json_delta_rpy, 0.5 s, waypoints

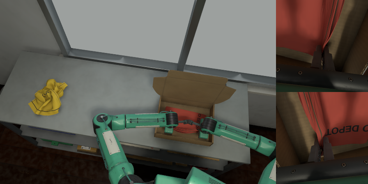R 518 -93 36, 15 1 -99, 99 1 15, 7. L 513 106 37, 15 0 -99, -99 -1 -14, 4. Base. Camera 9 207 1457, 45 8 -89, 18 -98 0

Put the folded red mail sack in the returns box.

{"right": {"position": {"x": 0.1, "y": -0.1, "z": -0.7}, "rotation": {"roll": -0.1, "pitch": 0.2, "yaw": 0.0}, "grip": 0.29}, "left": {"position": {"x": 0.1, "y": 0.0, "z": 0.2}, "rotation": {"roll": 0.0, "pitch": 0.1, "yaw": 0.0}, "grip": 0.29}, "base": {"forward": 0.0, "left": -0.2, "turn_left": 0.0}}
